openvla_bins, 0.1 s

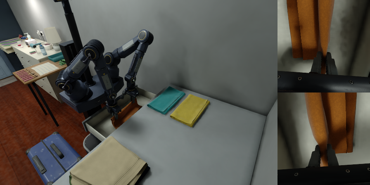R -176 188 1137, 6 81 59, 76 35 -55, 14. L -51 74 1264, 6 81 59, -76 -35 55, 9. Base. Camera 1600, -8 -81 -58

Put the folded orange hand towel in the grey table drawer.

126 131 133 130 127 129 21 126 132 134 129 126 130 16 128 128 128
